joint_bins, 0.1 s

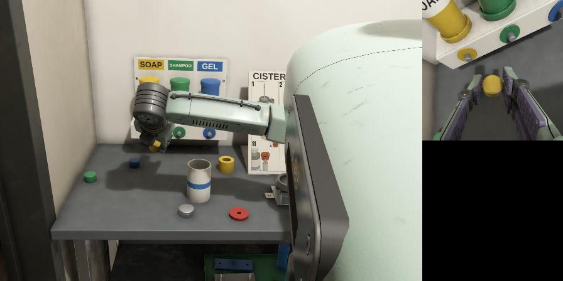R joints -7 94 -83 91 48 -91 -71, 737 474 100, 71 16 -68, -10 -94 -32, 30. Torso joints 576. Camera -146 216 518, 90 11 -41, 14 -99 4

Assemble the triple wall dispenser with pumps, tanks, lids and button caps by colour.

126 126 131 126 126 125 140 40 128
